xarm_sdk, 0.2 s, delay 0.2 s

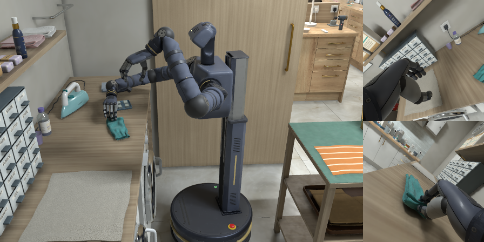R 555 -62 927, 3 50 -87, 6 86 50, 3, tips 16 34 124, 22 52 126, 4 52 127, -13 47 122, -28 88 110. L 440 302 1282, 18 0 -98, -98 1 -18, 46, tips 15 -16 124, 21 -77 125, 4 -78 125, -12 -78 122, -27 -80 109. Base. Camera 468 1675 1774, -15 -88 -45, -99 17 -1
right.set_servo_cartesian([554.9, -62.1, 927.3, 150.1, -0.2, 176.2])
right.set_gripper_position(25)
right.move_thumb(15.7, 34.3, 124.3)
right.move_index(22.3, 52.0, 126.2)
right.move_middle(4.2, 52.3, 127.1)
right.move_ring(-12.6, 47.1, 121.6)
right.move_little(-27.7, 88.0, 109.6)
left.set_servo_cartesian([440.3, 302.0, 1282.4, -169.7, 0.2, -90.5])
left.set_gripper_position(409)
left.move_thumb(15.0, -16.3, 124.3)
left.move_index(20.7, -77.1, 125.5)
left.move_middle(4.2, -77.8, 125.3)
left.move_ring(-12.3, -77.6, 121.7)
left.move_little(-27.1, -79.9, 109.0)
base.move(0.0, 0.0, 0.0)

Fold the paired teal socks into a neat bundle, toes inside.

right.set_servo_cartesian([554.8, -61.7, 927.6, 150.1, -0.2, 176.2])
right.set_gripper_position(338)
right.move_thumb(15.2, 19.3, 124.0)
right.move_index(20.6, 74.6, 125.1)
right.move_middle(3.9, 73.9, 124.9)
right.move_ring(-13.1, 67.9, 121.6)
right.move_little(-26.8, 74.8, 109.4)
left.set_servo_cartesian([440.4, 302.4, 1282.3, -169.7, 0.2, -90.4])
left.set_gripper_position(408)
left.move_thumb(15.1, -15.9, 124.3)
left.move_index(20.7, -77.2, 125.5)
left.move_middle(4.3, -77.8, 125.2)
left.move_ring(-12.3, -77.7, 121.7)
left.move_little(-27.1, -80.1, 109.0)
